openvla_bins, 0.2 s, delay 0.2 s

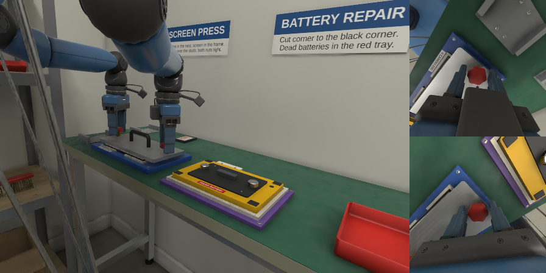R -108 27 647, -6 97 24, 36 24 -90, 46. L -305 -23 796, -7 97 24, 12 -23 97, 46. Base. Camera 244, 6 -97 -24

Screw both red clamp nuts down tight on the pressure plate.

128 128 128 128 123 128 126 128 128 128 128 124 127 126 128 128 128
